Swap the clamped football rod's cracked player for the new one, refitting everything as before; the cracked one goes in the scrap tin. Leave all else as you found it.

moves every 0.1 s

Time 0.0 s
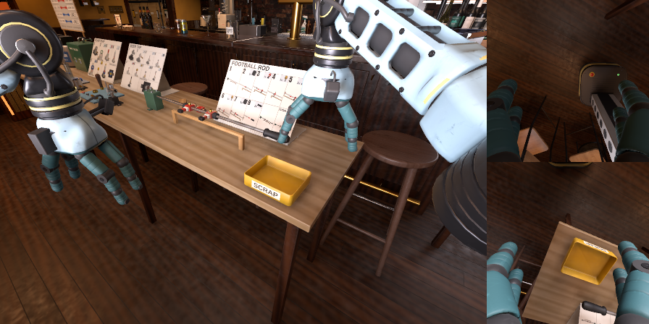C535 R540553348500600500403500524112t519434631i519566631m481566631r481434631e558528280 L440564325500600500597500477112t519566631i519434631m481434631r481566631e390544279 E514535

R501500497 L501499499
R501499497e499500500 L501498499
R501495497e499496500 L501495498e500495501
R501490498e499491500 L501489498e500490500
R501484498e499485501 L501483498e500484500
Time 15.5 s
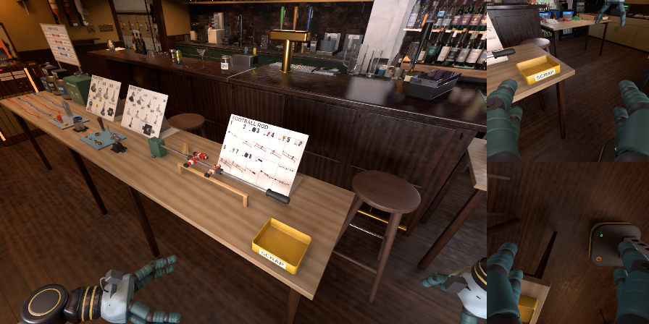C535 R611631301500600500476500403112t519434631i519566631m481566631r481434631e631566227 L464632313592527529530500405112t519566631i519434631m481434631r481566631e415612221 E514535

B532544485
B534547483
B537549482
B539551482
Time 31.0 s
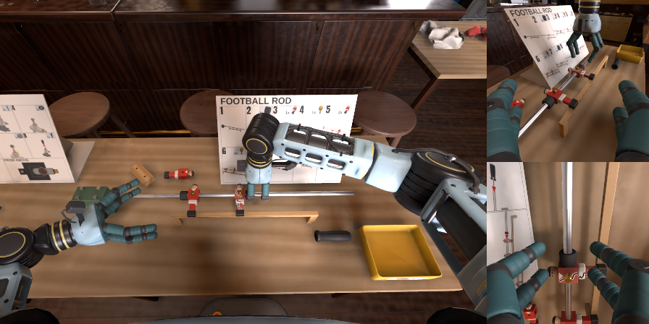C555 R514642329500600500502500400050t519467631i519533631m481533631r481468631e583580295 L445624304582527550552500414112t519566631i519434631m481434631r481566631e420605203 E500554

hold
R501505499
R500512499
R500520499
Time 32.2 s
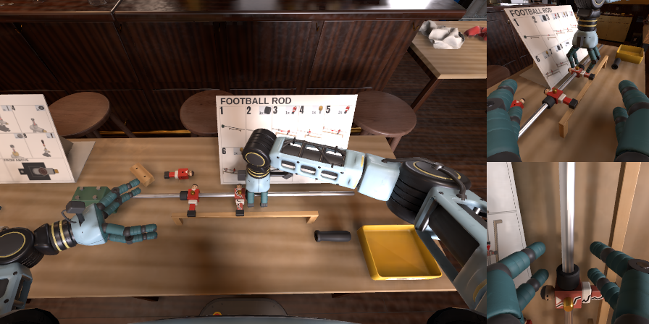C555 R514653329500600500502500400050t519467631i519533631m481533631r481468631e581585294 L445624304582527550552500414112t519566631i519434631m481434631r481566631e420605203 E500554

hold
Rm500493500r500508501
Rm500492502r500506503
Rm500492502r500506502
Rm500492501r500508501
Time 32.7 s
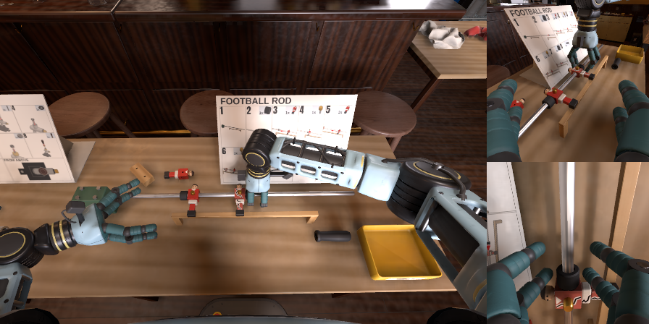C555 R514653329500600500502500400050t519467631i519533631m481526633r481473633e581585294 L445624304582527550552500414112t519566631i519434631m481434631r481566631e420605203 E500554

Rm500490500r500510500
Rm500489499r500511500
Rm500489499r500511499
Rm500488498r500511499
Rm500488498r500513498
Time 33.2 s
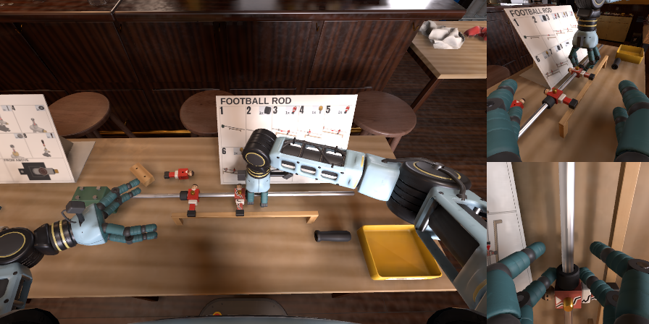C555 R514653329500600500502500400050t519467631i519533631m481520634r481480634e581585294 L445624304582527550552500414112t519566631i519434631m481434631r481566631e420605203 E500554

hold
Rr500512497
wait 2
R508500499
R518500499
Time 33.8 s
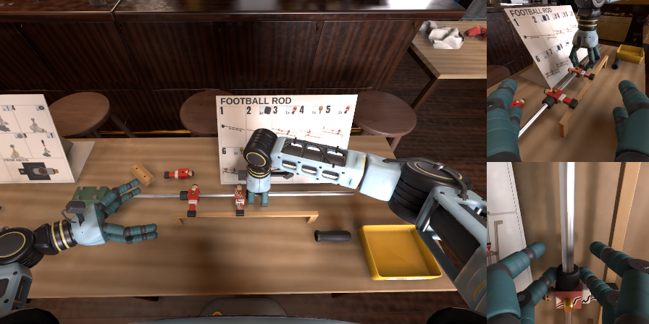C555 R515653329500600500502500400050t519467631i519533631m481520634r481481634e582585294 L445624304582527550552500414112t519566631i519434631m481434631r481566631e420605203 E500554

R535500500
R551500500
R563500500
R569500500
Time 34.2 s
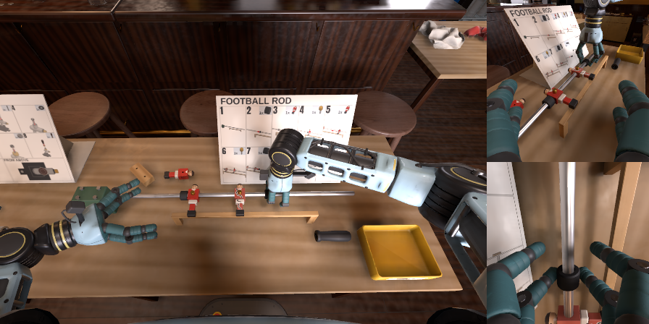C555 R531653329500600501502501400050t519467631i519533631m481519634r481482634e593583290 L445624304582527550552500414112t519566631i519434631m481434631r481566631e420605203 E500554

R571499500
R572499500
R572499500e541481473
R572499500
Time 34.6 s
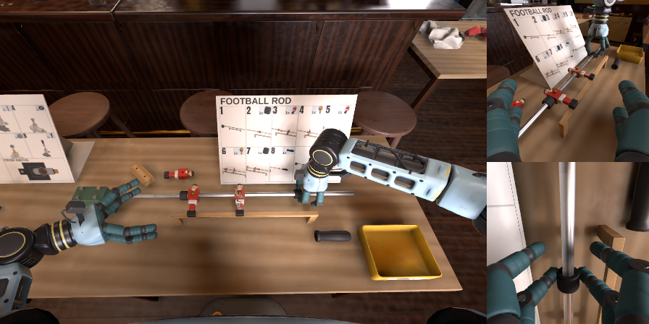C555 R555653330500600500502500400050t519467631i519533631m481519634r481482634e608578281 L445624304582527550552500414112t519566631i519434631m481434631r481566631e419605203 E500554

R572499500
R572498500
R571498500
R571498500
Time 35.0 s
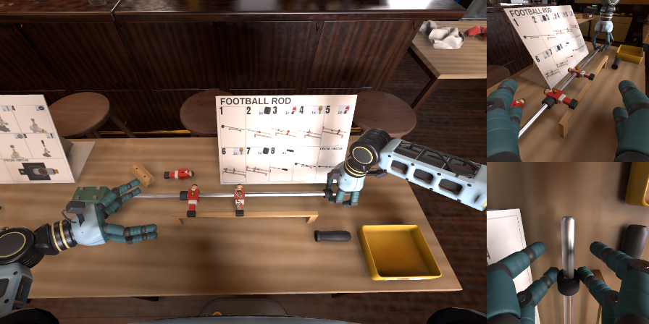C555 R578653330500600500502500400050t519467631i519533631m481519634r481482634e619573272 L445624304582527550552500414112t519566631i519434631m481434631r481566631e419605203 E500554

R570499500
R565500500
R550509500m500493498r500506498
R534518500m500492498r500507498
